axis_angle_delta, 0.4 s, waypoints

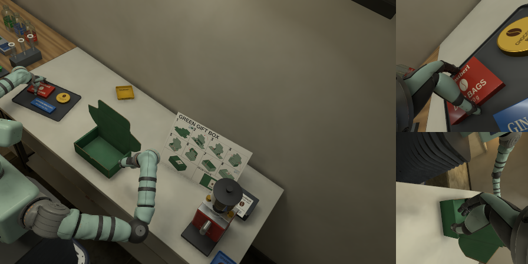R 466 -209 1021, 33 17 -93, -52 85 -3, 30, tips 12 18 104, 18 61 106, 4 61 105. L 579 567 880, 0 0 -100, -95 -30 0, 81, tips 13 12 102, 18 -89 104, 4 -86 105. Base. Camera -137 -731 2316, 59 24 -77, 57 -80 19

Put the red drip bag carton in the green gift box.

right position: 0.0 0.0 0.0; rotation: 1.00 -0.06 0.06 0.1; gripper: 3.1; thumb: 0.0 0.0 0.1; index: 0.0 0.0 0.0
left position: 0.0 -0.1 2.4; rotation: 0.58 0.35 -0.74 0.7; gripper: 7.1; thumb: -0.1 -0.7 0.2; index: 0.0 0.7 0.2; middle: 0.0 0.6 0.1
base: 0.0 0.1 0.0
